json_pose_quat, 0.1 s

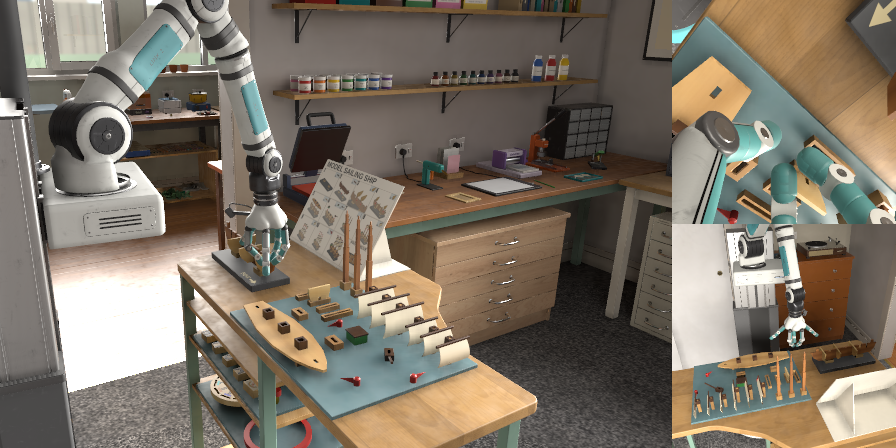R 459 160 131, 1 -1 -100, 100 -7 1, 18, tips 0 -17 147, 113 -36 129, 10 14 147, -10 14 146, -111 -36 131. Base. Camera -27 -1207 703, 42 85 -31, 90 -44 2
{"arm": {"position": [0.459, 0.160, 0.131], "rotation": [0.008, 0.730, 0.683, 0.002], "gripper": 0.018, "thumb": [0.000, -0.017, 0.147], "index": [0.113, -0.036, 0.129], "middle": [0.010, 0.014, 0.147], "ring": [-0.010, 0.014, 0.146], "little": [-0.111, -0.036, 0.131]}, "base": [0.000, 0.000, 0.000]}

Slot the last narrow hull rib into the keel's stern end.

{"arm": {"position": [0.457, 0.138, 0.129], "rotation": [0.008, 0.821, 0.571, 0.000], "index": [0.112, -0.036, 0.130], "little": [-0.113, -0.037, 0.130]}}
